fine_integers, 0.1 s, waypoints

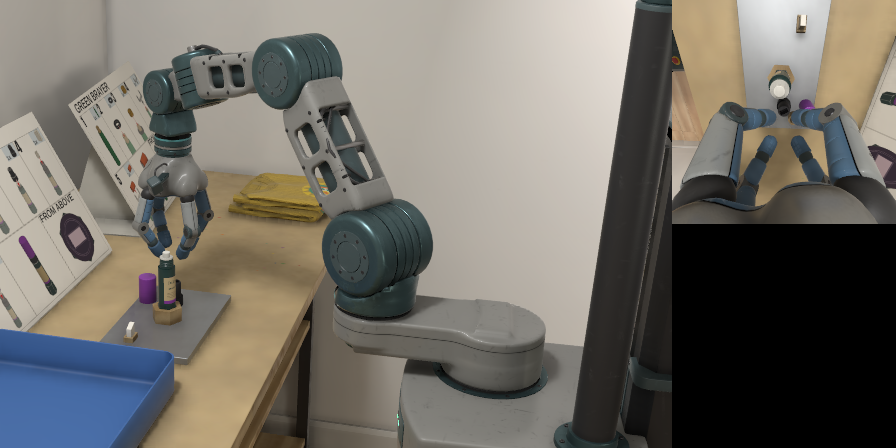R 582 -264 123, 0 0 -100, 70 -71 0, 36, tips 0 -27 157, 27 0 158, 0 27 157, -27 0 158. Base. Camera 142 1242 761, 11 -93 -36, -99 -13 5
58230,-26363,12271,29073,11885,-8,3577,0,-2746,15703,2676,0,15766,0,2731,15713,-2708,0,15763,0,0,0

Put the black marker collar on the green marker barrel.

58179,-26343,8952,29099,11794,68,3596,0,-2741,15705,2674,0,15770,0,2830,15707,-2768,0,15793,16,0,-8
